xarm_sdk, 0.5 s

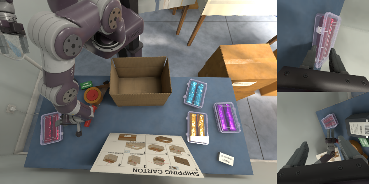R 379 -145 324, 53 60 -59, -54 -30 -79, 81. L 502 158 55, 73 -45 -51, 44 -27 86, 36. Base. Camera 229 540 825, -22 -26 -94, -72 69 -2
right.set_servo_cartesian([379.3, -144.6, 323.9, -126.9, 9.6, -48.8])
right.set_gripper_position(728)
left.set_servo_cartesian([502.0, 158.0, 55.4, 121.0, 0.3, 58.3])
left.set_gripper_position(327)
base.move(0.0, 0.0, 0.0)

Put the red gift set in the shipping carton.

right.set_servo_cartesian([379.0, -144.8, 323.9, -126.9, 9.7, -48.7])
left.set_servo_cartesian([513.1, 149.2, 41.5, 121.0, 0.3, 58.3])
left.set_gripper_position(2)
base.move(0.0, -0.1, 0.0)
